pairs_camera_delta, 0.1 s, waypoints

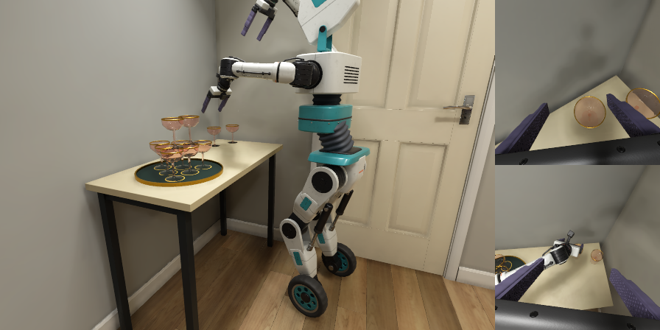R 23 -681 1394, -49 68 54, 60 -19 78, 128. L -219 -339 1627, -44 59 68, 74 -19 65, 112. Base. Camera 1114, 0 -96 -28

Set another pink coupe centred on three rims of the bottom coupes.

R: position x=+0 y=+0 z=+0 rotation rx=-0.2 ry=-0.1 rz=+0.1 | L: position x=+2 y=+30 z=+38 rotation rx=+0.0 ry=+0.9 rz=+0.3 | base forward=+0 left=+0 turn_left=+0.0
